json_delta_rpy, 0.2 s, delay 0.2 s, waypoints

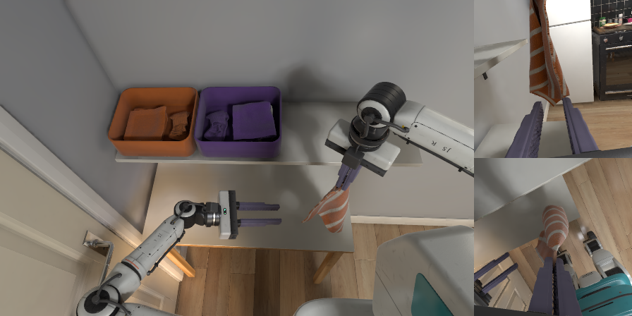R 409 31 1227, -7 5 -100, -57 -82 0, 3. L 397 186 1039, 13 -96 -26, -99 -13 -1, 31. Base. Camera 61 202 1923, 51 11 -86, 6 -99 -8

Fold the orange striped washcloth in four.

{"right": {"position": {"x": -0.4, "y": 0.2, "z": 0.0}, "rotation": {"roll": 0.0, "pitch": 0.0, "yaw": 0.3}, "grip": 0.04}, "left": {"position": {"x": -17.0, "y": -28.1, "z": -16.2}, "rotation": {"roll": -4.7, "pitch": -0.6, "yaw": 9.6}, "grip": 0.22}, "base": {"forward": 0.1, "left": 0.0, "turn_left": 0.0}}
